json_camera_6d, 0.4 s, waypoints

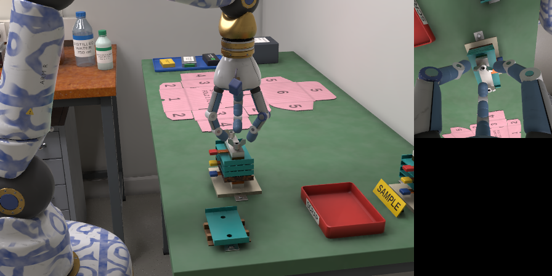R 57 -13 1034, 1 92 38, -82 -21 54, 41, tips 0 -30 147, 23 14 147, -24 14 147. Base. Camera 1362, -2 -92 -38
{"arm": {"position": [0.057, -0.013, 1.034], "rotation": [-0.575, 0.318, -0.754, -0.818, -0.210, 0.535], "gripper": 0.041, "thumb": [0.000, -0.030, 0.147], "index": [0.023, 0.014, 0.147], "middle": [-0.024, 0.014, 0.147]}, "base": [0.000, 0.000, 0.000]}

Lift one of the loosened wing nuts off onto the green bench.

{"arm": {"position": [0.057, -0.006, 1.037], "rotation": [-0.579, 0.316, -0.752, -0.815, -0.210, 0.540], "gripper": 0.028, "thumb": [0.000, -0.027, 0.146], "index": [0.016, 0.010, 0.146], "middle": [-0.017, 0.010, 0.146]}, "base": [0.000, 0.000, 0.000]}
